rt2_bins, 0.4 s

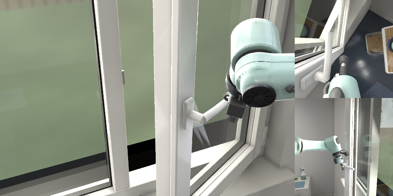R 659 -133 1408, 15 -34 -93, -99 -3 -15, 40. Camera 598 488 1784, 34 -81 -47, -93 -37 -3

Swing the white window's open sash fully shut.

0 127 136 141 98 117 162 0
